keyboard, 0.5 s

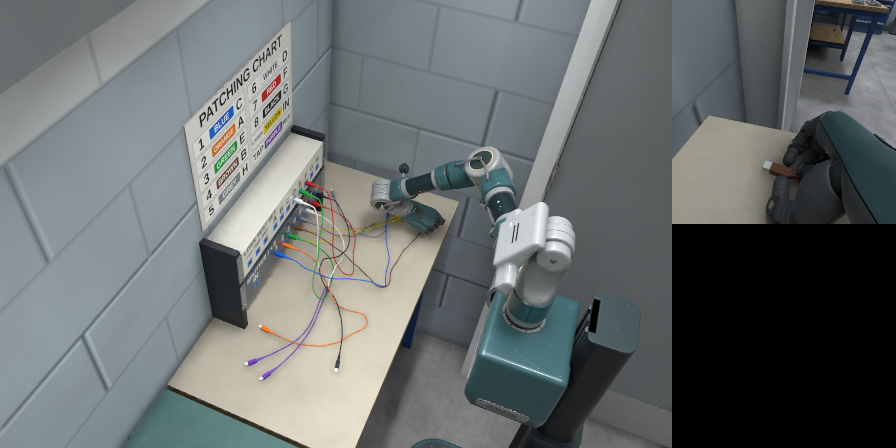R 337 1348 1317, 31 84 44, 87 -8 -48, 5, tips 19 33 105, 18 62 108, 6 44 74, -10 40 66, -22 39 59. Base. Camera 1345, 3 72 69, 100 -4 0

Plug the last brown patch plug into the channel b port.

> r1 x5 thumb 0 2 -1 index 1 -5 -1 little 0 0 -1
